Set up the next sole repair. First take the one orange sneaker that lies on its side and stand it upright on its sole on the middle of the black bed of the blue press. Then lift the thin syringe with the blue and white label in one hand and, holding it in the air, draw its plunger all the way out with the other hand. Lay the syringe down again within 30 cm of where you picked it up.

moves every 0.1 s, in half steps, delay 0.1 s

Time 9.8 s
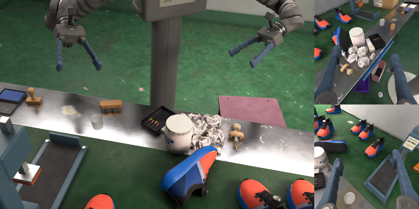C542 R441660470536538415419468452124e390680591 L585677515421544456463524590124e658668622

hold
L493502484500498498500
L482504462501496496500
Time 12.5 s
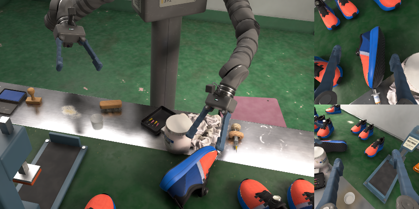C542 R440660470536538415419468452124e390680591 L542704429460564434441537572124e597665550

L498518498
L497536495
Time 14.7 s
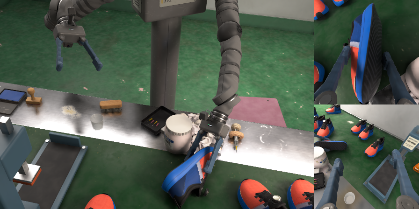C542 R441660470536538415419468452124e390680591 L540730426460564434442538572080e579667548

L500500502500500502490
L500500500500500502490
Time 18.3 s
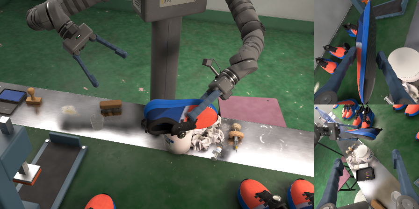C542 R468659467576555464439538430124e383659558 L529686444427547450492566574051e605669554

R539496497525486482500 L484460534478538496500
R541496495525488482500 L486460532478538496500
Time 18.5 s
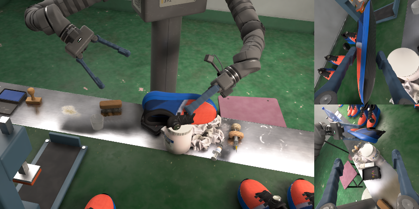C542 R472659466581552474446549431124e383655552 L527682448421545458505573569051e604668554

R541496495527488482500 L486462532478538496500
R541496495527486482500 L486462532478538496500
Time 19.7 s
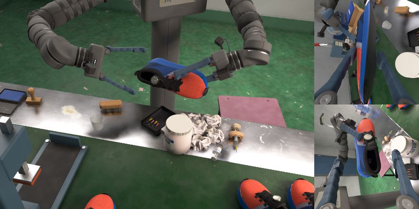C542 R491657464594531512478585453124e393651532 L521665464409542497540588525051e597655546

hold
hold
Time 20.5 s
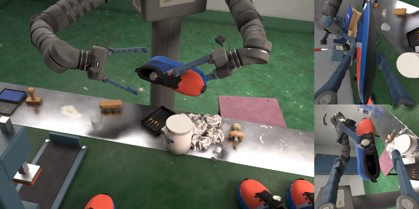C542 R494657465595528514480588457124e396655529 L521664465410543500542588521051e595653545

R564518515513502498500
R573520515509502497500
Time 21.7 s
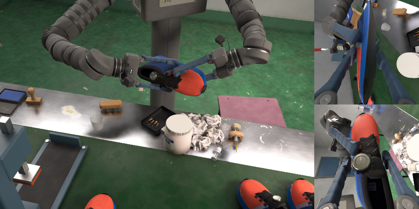C542 R517664469595526516481591463062e406665524 L521664464410543500542588521051e595653545

R500500500500500500490
R500500500500500500490
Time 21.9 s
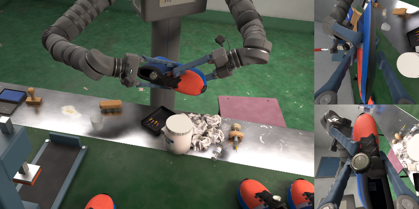C542 R517664469595526516481591464054e406665524 L521664465410543499542588521050e595653545

R500500500500500500490 L500498500502500500490
R500500500500500502490
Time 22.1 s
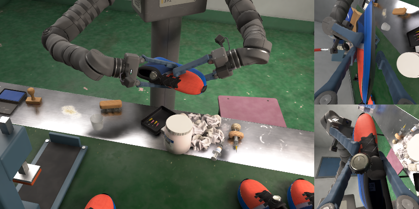C542 R517664469595525516482591464048e406665524 L521664465410543499542588521049e595653545

R500500500498500502490
R500500502498500500460
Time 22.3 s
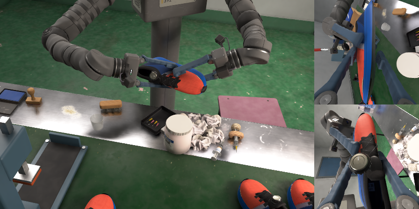C542 R517664469595526516481591464049e406664524 L521664464410543500542588521049e595653545

R500502500500500500490
R500502500500500500490
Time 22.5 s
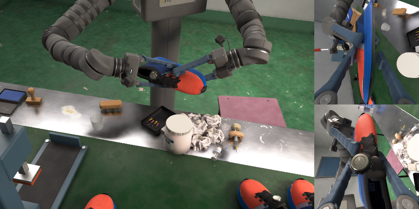C542 R517664469595525516482591464047e406665524 L521664465410543500542588521049e595653545

R500502500498500502490
R500502500498500502490
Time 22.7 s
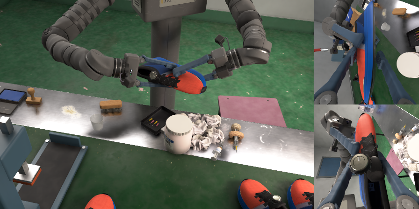C542 R518664469595525516482592464044e406665524 L521664464410543500542588521049e595653545

R500502500498500502490
R500502500498500502490 L500498500502500500500
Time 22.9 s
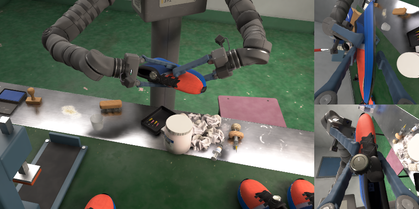C542 R518664469595525516482592464043e406665524 L521664465409542500541589521050e595653545

hold
hold
L500498500502500500540
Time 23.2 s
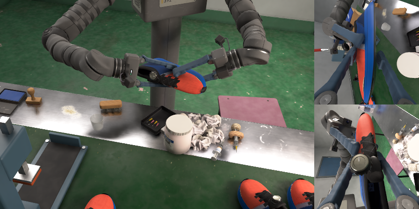C542 R518664469595525516482591464042e406665524 L521664464409542500541589521050e595653545

L500498500502500500540
L502498500502500500540
L502498500502500500540
L502498500502500500540
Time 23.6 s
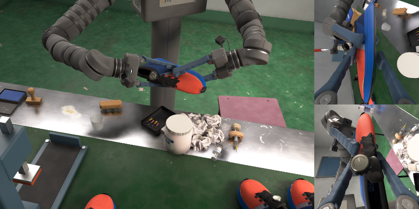C542 R518664469595526516482591464042e406665524 L521664464409542500541589521053e595653545

L500502500500500498540
L500502502500500498536
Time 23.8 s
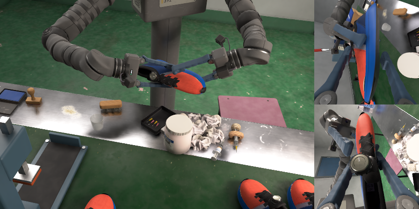C542 R518664469595526516481591463042e406665524 L521663464409542500541589521101e595653545

hold
hold
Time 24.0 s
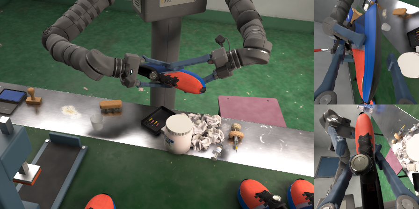C542 R518664469595526516481591463043e406664524 L521663465410543500542589521124e595653545

L500502500
R496498499500502500500 L508498499
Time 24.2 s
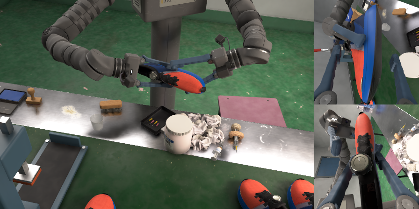C542 R518664469595526516481591463042e406664524 L521664465410543500542588521124e595653545

R490502496500504502500 L531486499
R483506493499506506500 L555476499
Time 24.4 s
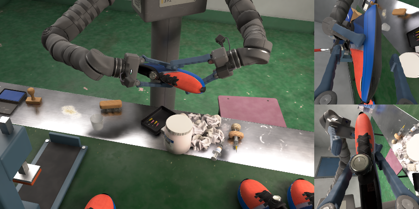C542 R517664469595527515480591463042e405664524 L522663465410543500542588521124e596652545

R473514489500508510500 L577470499498500498500
R464518486500510514500 L586474499497502495500
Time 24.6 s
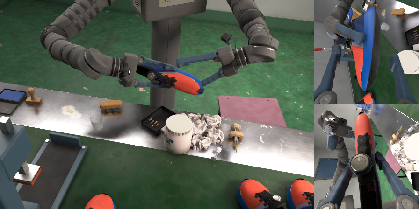C542 R515665468595529513477590464042e404663525 L529660464410543500542588521124e599650545

R449526481499514520500 L579488500494504491500
R437532475496518526500 L567510498488506486500
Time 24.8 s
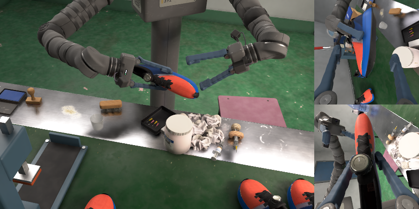C542 R511668466593534509471589465042e401660527 L537658464411545500544588519124e602648546

R422540470494522532500 L549534496485508479500
R412544466496526534500 L536550494482510475500
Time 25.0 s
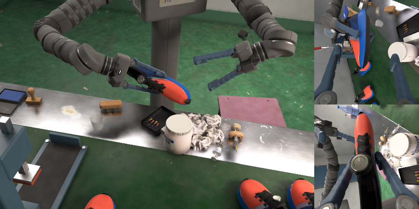C542 R506670465591541504463586465042e399658528 L541660464413548499548586515124e603647546

R407546463496526536500 L525562494481512472500
R407546463495528538500 L525564494479512470500
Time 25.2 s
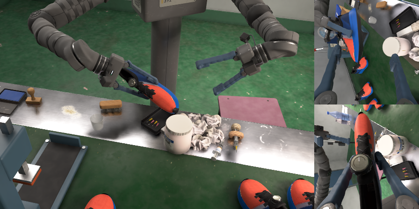C542 R496676461585553494448580468042e392649532 L544666463418557499557582507124e603646546

R407546463495528538500 L525566494479512470500
R405546465495528538500 L526566492479512470500
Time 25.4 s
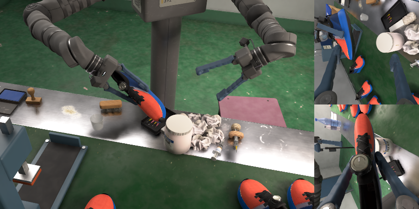C542 R488680457577562486437572472042e389643534 L547672463424564498564576499124e604647546

R403546465495526538500 L526566492479512472500
R403544463495526538500 L526564492479512472500
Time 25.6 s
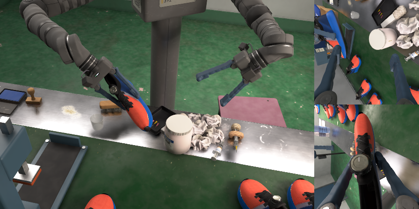C542 R479684454568570479427564477042e387638536 L549678462429571497571570492124e604648546

R403544465495528538500 L526564492479510472500
R403544465495528538500 L526564492479510470500
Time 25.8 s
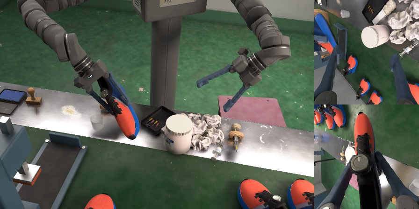C542 R470688450557577473418555483042e386635537 L551684462436576494576563485124e604650547

R403544465495528538500 L526566492479510470500
R405544465495528538500 L526564492479512470500
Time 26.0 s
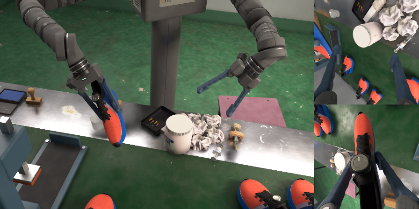C542 R463691448548582468413547488042e386634538 L553689461441580492580556480124e605651547

R405542465495528538500 L526562492479512472500
R403544465495528538500 L526562492479512472500
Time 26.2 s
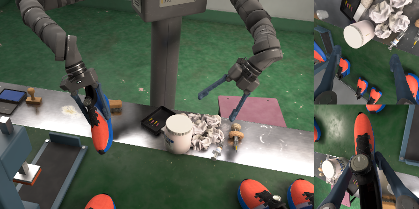C542 R453696444532587463406534497042e385633538 L556696460450586487585545472124e606655549

R403544465495528538500 L526562492479512472500
R403544465495526538500 L526564492481512472474e514526515
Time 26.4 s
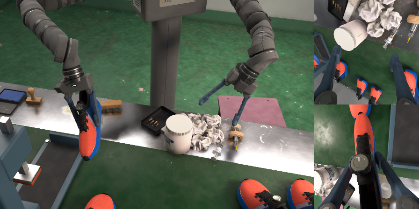C542 R444700441519589459403523505042e386635537 L558701460457589483587535466124e607658550

R402546467498524534500 L526562492481510472500
R402546467499522530500 L526562492479510472460
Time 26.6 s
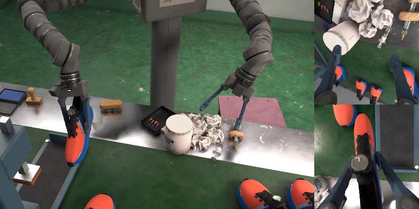C542 R435705438505590457401512512042e387638536 L561707459464591479588525461124e608660551

R402550469502516523500 L526560492479510472460
R408552472505512515500 L524556492480510474460
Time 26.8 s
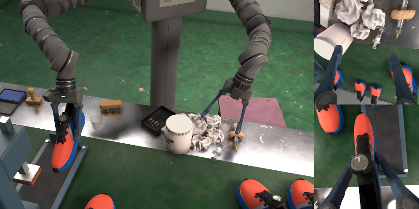C542 R426709435496590458402504518042e388641535 L563713458472592474589515456095e609663553

R417550475509506508500 L519548493484510477460
R436540481 L515538495487508481460
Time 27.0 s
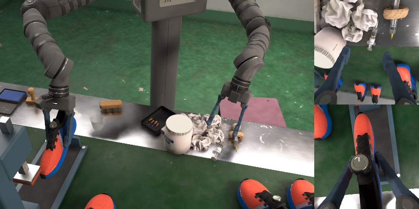C542 R418714432492591460402501521042e389643534 L565717457478593470588505453079e609665555

R463522489504500501500 L511522498492504490460
L504510499496500497475
